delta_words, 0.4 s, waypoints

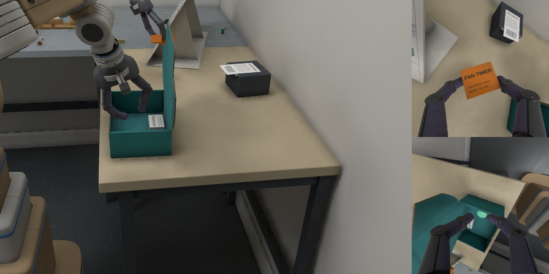R -144 484 900, 22 93 28, -90 31 -32, 26, tips 0 -21 146, 0 21 147. L -122 490 1416, 53 84 -12, 44 -38 -81, 57, tips 0 37 146, 0 -37 147. Base. Camera 636, 2 52 85, 100 -5 0

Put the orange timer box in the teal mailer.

R near 1t500500500i500501499 L left 53 down 18 near 132 tipaway 12 cw 8 tipleft 10 close 15t500488498i500518496 B500500500
